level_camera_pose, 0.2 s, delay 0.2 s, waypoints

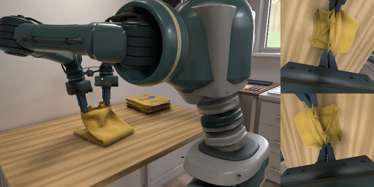R -159 269 960, -3 99 -16, -76 8 64, 4. L -234 268 857, 14 99 5, 76 -8 -65, 4. Base. Camera 1186, -1 23 97, 100 2 0
R460567490497599484424508564004 L442567464514599505576492435004 B500500500

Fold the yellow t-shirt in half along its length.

R455575494498599483424509564005 L437575468514599505576493435006
